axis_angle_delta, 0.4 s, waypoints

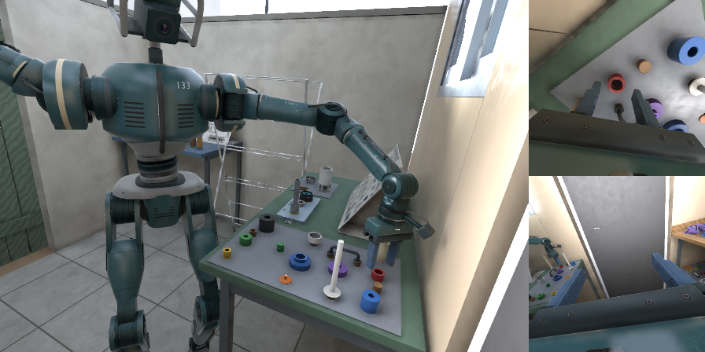R 320 -362 264, 82 57 -4, 57 -82 0, 110. L 508 488 49, 1 -2 -100, -10 -99 2, 52. Base. Camera 917 -49 458, -86 40 -31, 40 91 7

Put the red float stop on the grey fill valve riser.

right position: 0.0 0.0 0.0
left position: 0.1 0.0 -2.3; rotation: 0.11 -0.44 -0.89 0.1; gripper: 1.4
base: 0.0 0.0 0.0
